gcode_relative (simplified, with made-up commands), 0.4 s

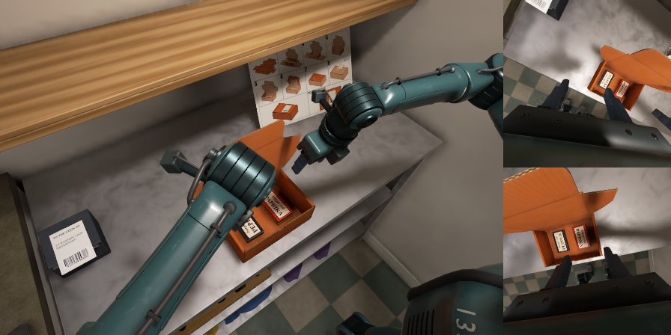R 471 -78 236, 27 4 -96, -4 -100 -6, 60. L 450 187 298, 37 3 -93, 25 -97 7, 65. Base. Camera 220 293 751, 48 -39 -79, -59 -81 4

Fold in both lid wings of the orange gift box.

T2 G91 G1 X28.4 Y-7.4 Z-6.8 A-2.6 B-3.3 C-18.0 S65.3
